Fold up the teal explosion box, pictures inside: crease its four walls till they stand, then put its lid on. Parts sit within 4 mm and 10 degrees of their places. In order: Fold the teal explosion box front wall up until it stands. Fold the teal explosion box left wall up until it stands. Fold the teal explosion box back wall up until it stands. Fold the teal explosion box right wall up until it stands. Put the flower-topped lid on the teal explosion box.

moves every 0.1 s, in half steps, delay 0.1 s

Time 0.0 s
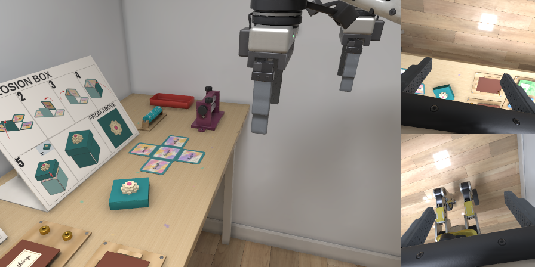C526 R577541399500600500535500594110e641506425 L527539351500600500465500406110e568509297

hold
B503500497
B512500488
B524499475
B537499462
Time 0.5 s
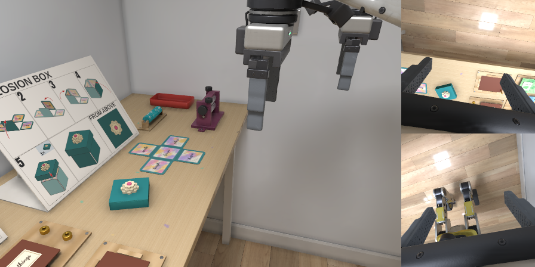C526 R576541401500600500537500593110e641506426 L525539354500600500463500407110e566509299

R500502503 L498502504 B547498452
B555497443
B560496437
B564496433
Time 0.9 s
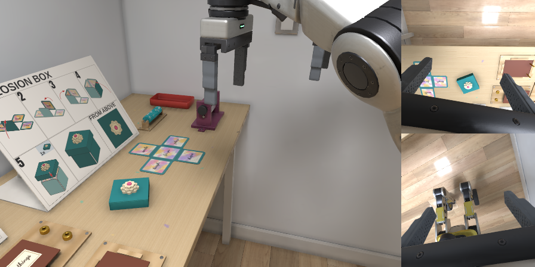C526 R569541423500600500553500585110e637506436 L510539386500600500447500415110e540509325

L501500502 B566496431
R501500502 B565496432
R501500502 B562496435
B556497441
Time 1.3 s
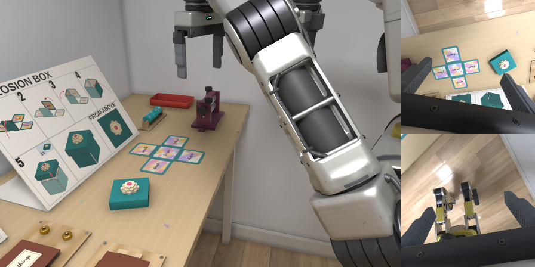C526 R565541446500600500567500574110e635506445 L501539420500600500433500426110e522509350

B548498449
B539499459
B528499471
L500500497 B516499483
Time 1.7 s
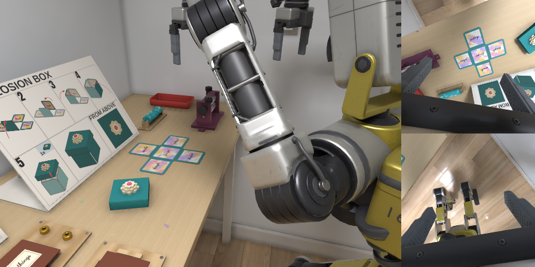C526 R566541465500600500578500563110e634507455 L498540449500600500422500437110e507509382

R499498498 L499498496
hold
R499500498
hold
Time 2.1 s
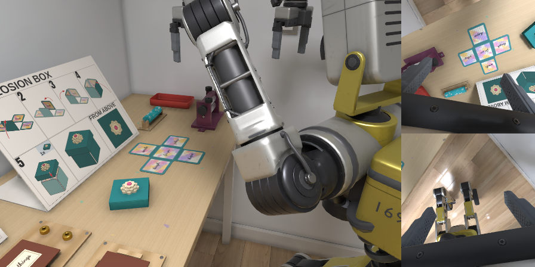C526 R566541466500600500578500562110e634506456 L498539450500600500422500438110e506509383

hold
hold
L499516496500494500492
L500534493500488500484e473498480
L498558487500480500500
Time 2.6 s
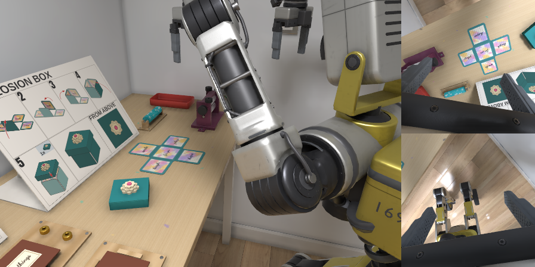C526 R566541466500600500578500562110e634506456 L498541450500600500423500436103e506508382

L497582482500472500500e455502463
L497606478500464500500e445512463
L497618475500460500500e441522468
L499624474500458500500e448526475
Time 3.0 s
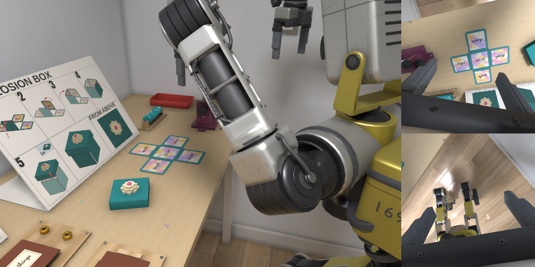C526 R566541466500600500578500562110e634506456 L497561446500600500440500420094e493511373

L499624474500460500500e454530483
L498620477500464500500e455538492
L499610481502470499500e458540500
L499592488502480499500
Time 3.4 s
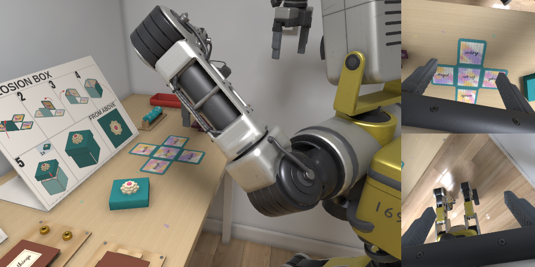C526 R566541466500600500578500562110e634506456 L497587441500600500465500406094e483518372

L500574493500490500500e480532509
L500552497500496500500e483530510
L500532500e485524506
L500514500500500500500
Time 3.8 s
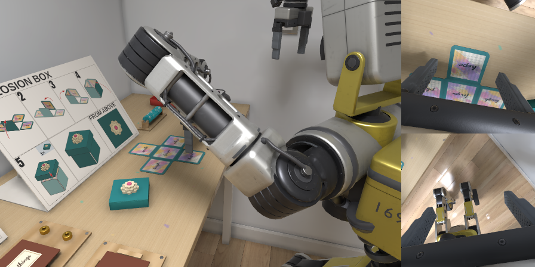C526 R566541466500600500578500562110e634506456 L497601440500600500472500404094e479524373

hold
hold
hold
L500506497
L500514497
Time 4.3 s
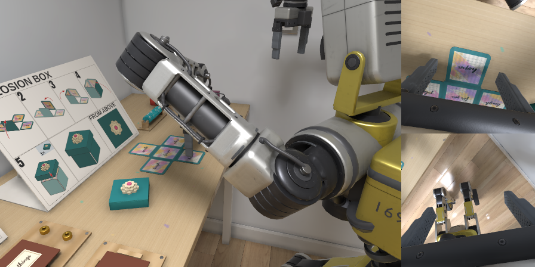C526 R566541466500600500578500562110e634506456 L497602439500600500471500404094e479525373

L499526496
L499532496
L500532497
L502526499
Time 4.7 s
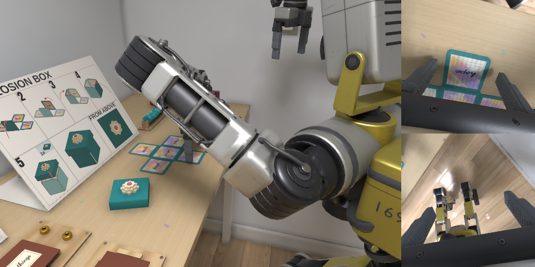C526 R566541466500600500578500562110e634506456 L497608439500600500471500404094e478527374

L502518499
L500508500
hold
hold
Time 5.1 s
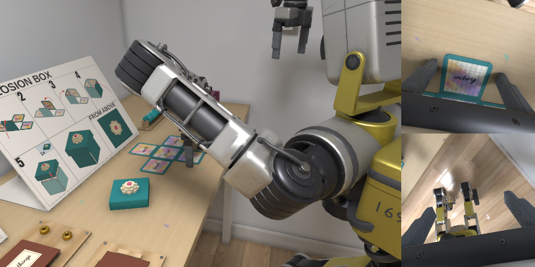C526 R566541466500600500578500562110e634506456 L497611439500600500471500404094e478528375

hold
L500502500500500500477
hold
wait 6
L500502500499500498500
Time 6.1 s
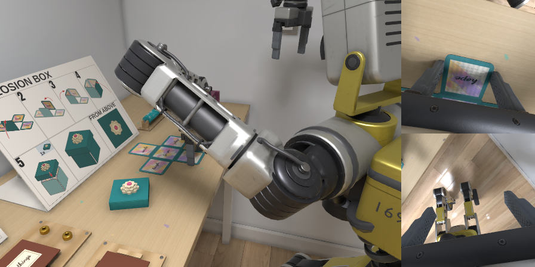C526 R566541466500600500578500562110e634506456 L497611438500600500471500404074e478528375

L500496500496500488495
L500488500493500476500
L500480500488500462500
L497472500484500450500
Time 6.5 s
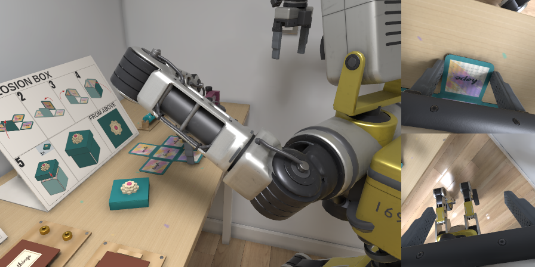C526 R566541466500600500578500562110e634506456 L497609438512599496471500404074e476530374

L496470501483500441500
L492472503483500438500
L492476503484500445500
L491482501486500456500e501544526
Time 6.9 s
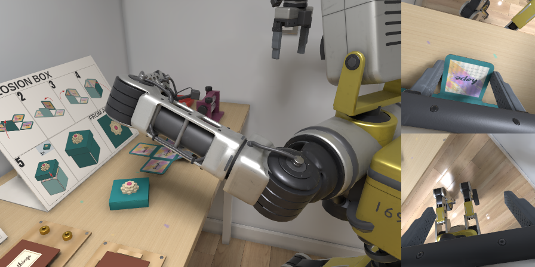C526 R566541466500600500578500562110e634506456 L496602439555582484471500404074e470545377

L496490501492500474500e504524519
L500498500498500494500
L508510497505500521500
L512520496513500542500
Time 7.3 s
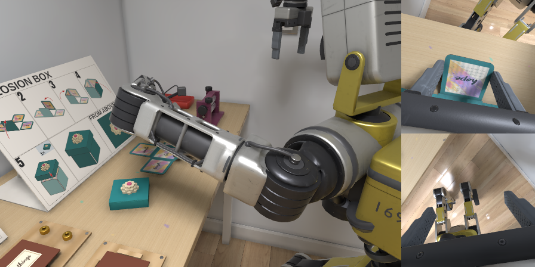C526 R566541466500600500578500562110e634506456 L496602439559578482471500404074e471546378

L514526495517500559500
L512526496518500561518e518430480
L507518500513500540500
L503506500
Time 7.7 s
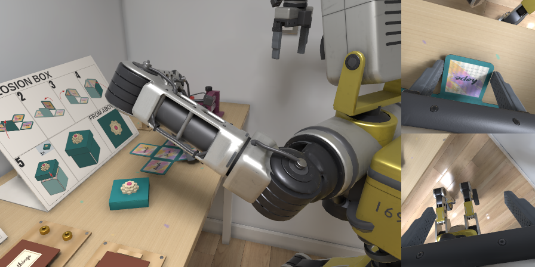C526 R566541466500600500578500562110e634506456 L498607438527596492471500404090e472536374

hold
L500496500500500500500
L497488500
L494478502501498502483
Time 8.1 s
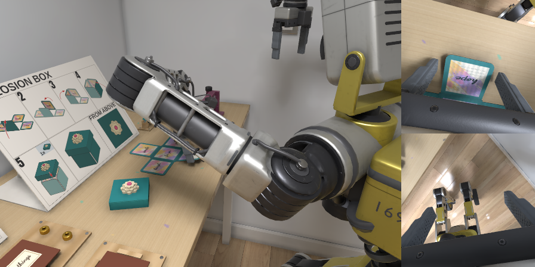C526 R566541466500600500578500562110e634506456 L498606438525597493471500404092e473534373

L495470503505484507500
L501468504511466512485
L508480504519444521500
L514494502525426529484e536426465
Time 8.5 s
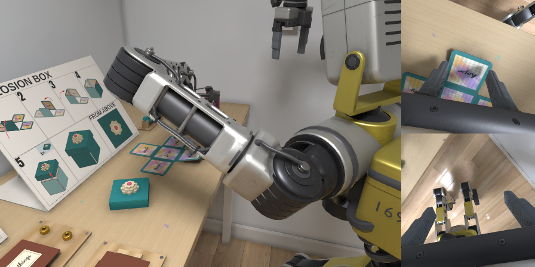C526 R566541466500600500578500562110e634506456 L498601439519598502489504401060e474530370

L517502500527420532500e569406483
L516502498529420531485e600400503
L515502497528422529500e629406524
L515500494528422529500
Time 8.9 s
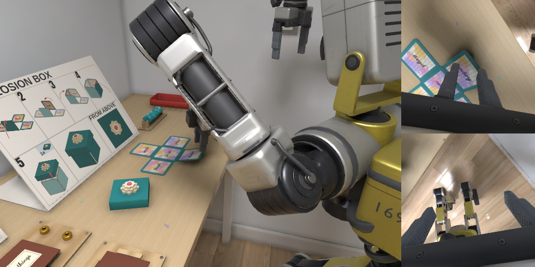C526 R566541466500600500578500562110e634507456 L502601439483595526546531417029e495507368

L514500492528420529492
L515500490528420529500e662476552
L514502488525424529500e609504550
L513502491521440522500e553516541
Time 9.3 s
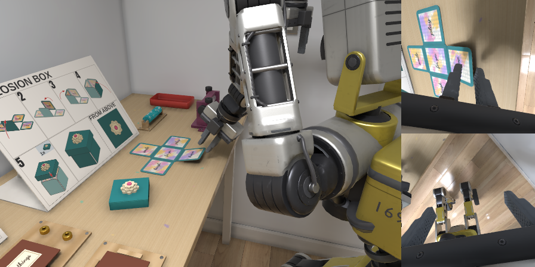C526 R566541466500600500578500562110e634506456 L504601437452584525570554454021e522499376

L508500494515460514500e522516528
L505500497507480507500e509508513
hold
L500500500
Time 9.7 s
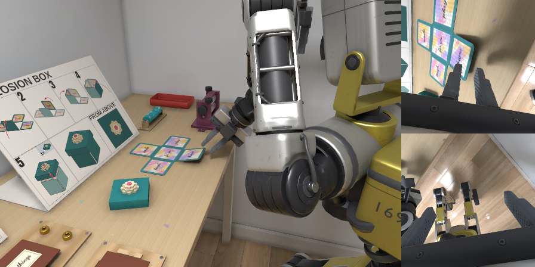C526 R566541466500600500578500562110e634507456 L506601436438577518573564478021e530502382

hold
hold
L498506497e492502503
L495512493e485504506
L490516497e480508509
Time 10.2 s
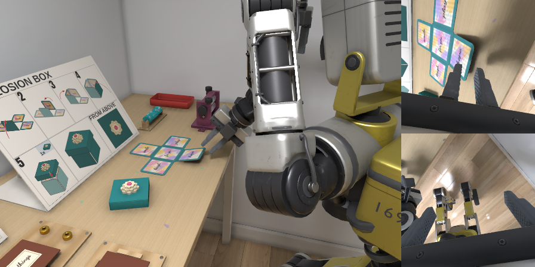C526 R566541466500600500578500562110e634507456 L506601436439577518573564478021e529502383

L485518503e478512513
L479518505e476512515
L479514505500500500496e476512512
L488508504e485508506
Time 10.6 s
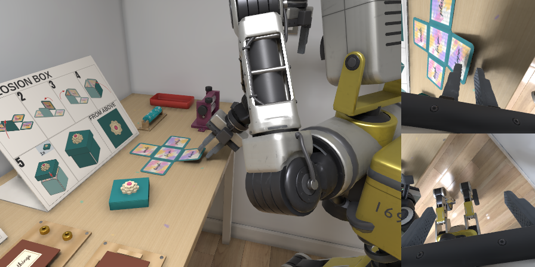C526 R566541466500600500578500562110e634506456 L503605436439577518574564478021e525504385

L497502502500500500496
L500500500
L500500500500500500497
hold
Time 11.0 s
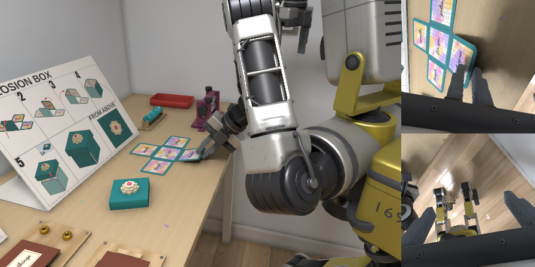C526 R566541466500600500578500562110e634507456 L501606436439577518574564478013e522505386

L500500500500500500497
hold
L500500500500500500497
hold
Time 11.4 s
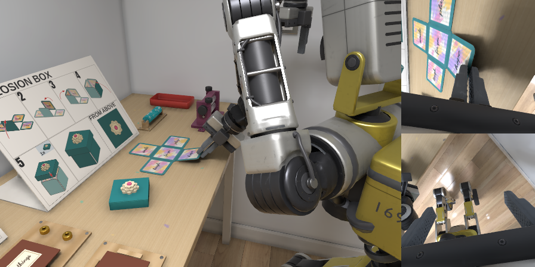C526 R566541466500600500578500562110e634507456 L501606436439577518574564478005e523505386

L500498500
L497488502499500496500e470498489
L492476503498500494500e442498477
L483468507498500490506e428500470
